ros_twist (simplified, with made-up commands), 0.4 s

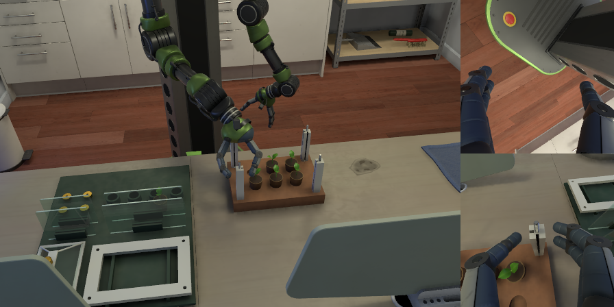R 662 -251 882, 70 -40 -59, -47 -88 3, 47, tips 0 -32 145, 12 31 146, -12 32 146. L 78 217 561, -28 -20 -94, -77 -53 34, 126, tips 0 75 145, 12 -74 147, -12 -74 147. Base. Camera 1385 -709 1640, -67 40 -63, 53 85 -3

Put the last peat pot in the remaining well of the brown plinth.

right_twist: {linear: {x: -0.001, y: 0.000, z: 0.043}, angular: {x: 0.00, y: 0.00, z: 0.00}}
right_gripper: {position: 0.050}
right_thumb: {thumb_x: 0.000, thumb_y: 0.000, thumb_z: 0.000}
right_index: {index_x: 0.000, index_y: 0.000, index_z: 0.000}
right_middle: {middle_x: 0.000, middle_y: 0.000, middle_z: 0.000}
left_twist: {linear: {x: 0.000, y: 0.000, z: 0.000}, angular: {x: 0.00, y: 0.00, z: 0.00}}
left_gripper: {position: 0.126}
left_thumb: {thumb_x: 0.000, thumb_y: 0.000, thumb_z: 0.000}
left_index: {index_x: 0.000, index_y: 0.000, index_z: 0.000}
left_middle: {middle_x: 0.000, middle_y: 0.000, middle_z: 0.000}
cmd_vel: {linear: {x: 0.000, y: 0.000}, angular: {z: 0.000}}
